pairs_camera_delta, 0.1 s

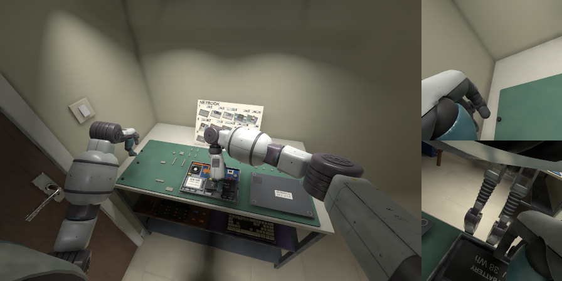R 55 218 766, 17 75 64, -20 66 -73, 35, tips 22 21 139, 23 95 140, 9 56 78. L -408 43 829, -1 71 71, 22 69 -69, 40, tips 22 -16 146, 22 -99 147, 8 -54 93. Base. Head 13 41. Camera 722, 0 -76 -65

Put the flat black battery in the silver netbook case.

R: position x=+0 y=+9 z=+6 rotation rx=-0.3 ry=-0.3 rz=-0.8 grip=-15 thumb thumb_x=+1 thumb_y=+22 thumb_z=-7 index index_x=+3 index_y=-21 index_z=-7 middle middle_x=+0 middle_y=+0 middle_z=+0 | L: position x=+0 y=+0 z=+0 rotation rx=+0.0 ry=+0.1 rz=+0.0 grip=-1 thumb thumb_x=+0 thumb_y=-1 thumb_z=+0 index index_x=+0 index_y=+0 index_z=+0 middle middle_x=+0 middle_y=+0 middle_z=-1 | base forward=+0 left=+0 turn_left=+0.0 | head pan=-0.1 tilt=+0.0
